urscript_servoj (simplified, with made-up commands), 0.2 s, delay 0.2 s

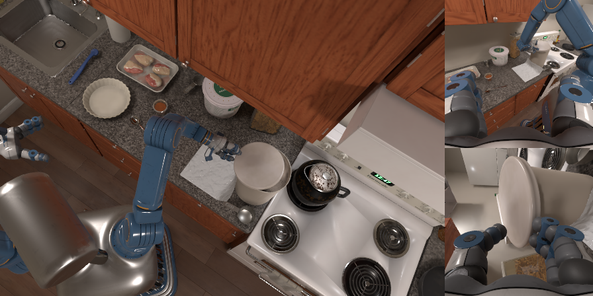R joints 3 41 -37 109 105 -70 152, 288 -561 289, -52 -79 -32, 17 27 -95, 34, tips 0 -29 116, 15 28 118, -15 27 117. L joints 15 1 -1 124 57 76 -28, 361 110 506, 13 -96 -25, -98 -16 13, 115, tips 0 72 116, 15 -71 117, -15 -71 117. Torso joints 395. Camera -145 -278 1534, 34 -18 -92, -20 -97 11
right: servoj([0.0445, 0.7189, -0.6420, 1.9031, 1.8273, -1.2158, 2.6547])
right: rq_move(179)
right: set_thumb([0.000, -0.029, 0.116])
right: set_index([0.015, 0.028, 0.118])
right: set_middle([-0.015, 0.027, 0.117])
left: servoj([0.2629, 0.0140, -0.0097, 2.1578, 1.0033, 1.3302, -0.4823])
left: rq_move(0)
left: set_thumb([0.000, 0.072, 0.116])
left: set_index([0.015, -0.071, 0.117])
left: set_middle([-0.015, -0.071, 0.117])
set_torso([0.395])

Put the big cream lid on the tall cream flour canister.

right: servoj([0.0837, 0.6796, -0.6617, 1.9106, 1.7912, -1.1573, 2.6396])
right: set_thumb([0.000, -0.029, 0.115])
left: servoj([0.2627, 0.0149, -0.0095, 2.1569, 1.0034, 1.3298, -0.4818])
